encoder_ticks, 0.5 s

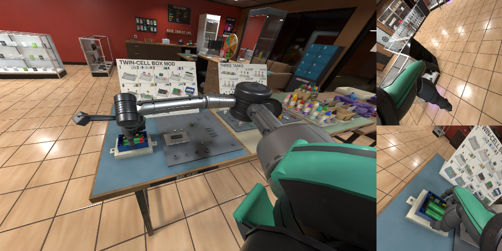R joints 101 48 -94 117 51 -87 92, 524 -149 47, 5 0 -100, 93 -36 4, 42, tips 14 9 124, 15 87 125, 6 45 63, -10 43 56, -22 42 51. L joints 110 67 -60 106 69 -112 57, 474 360 298, 0 0 -100, -85 -53 0, 96, tips 15 12 123, 21 -106 124, 4 -106 125, -13 -107 122, -28 -104 102. Torso joints 228. Base. Head -40 30. Camera 129 -58 394, 58 -56 -59, -64 -76 9
3193,2598,976,3378,2627,1061,3093,42,14,9,124,15,87,125,6,45,63,-10,43,56,-22,42,51,3301,2814,1361,3250,2831,771,2702,96,15,12,123,21,-106,124,4,-106,125,-13,-107,122,-28,-104,102,228,0,0,2048,1589,2389

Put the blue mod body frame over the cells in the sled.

3197,2598,982,3381,2636,1048,3087,29,14,8,124,14,87,125,6,45,63,-10,43,55,-21,41,52,3302,2815,1362,3251,2832,769,2702,96,15,12,123,21,-106,124,4,-106,125,-13,-107,122,-28,-104,102,227,0,0,2048,1590,2389
